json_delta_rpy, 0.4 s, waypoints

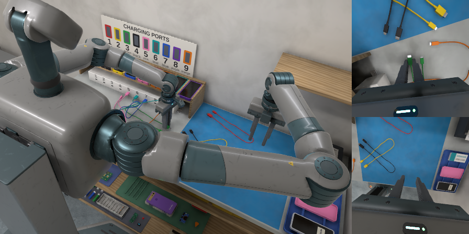R 500 -489 1097, 0 0 -100, -1 -100 0, 40. L 590 -52 868, 0 1 -100, -99 15 0, 15. Base. Camera -280 -501 1839, 66 31 -68, 47 -88 6

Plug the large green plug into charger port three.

{"right": {"position": {"x": 0.0, "y": -0.8, "z": -0.1}, "rotation": {"roll": 0.0, "pitch": -0.1, "yaw": -0.1}}, "left": {"position": {"x": -7.0, "y": -71.8, "z": 40.0}, "rotation": {"roll": 0.1, "pitch": -0.2, "yaw": 5.5}, "grip": 0.06}, "base": {"forward": 0.3, "left": 0.0, "turn_left": 0.0}}
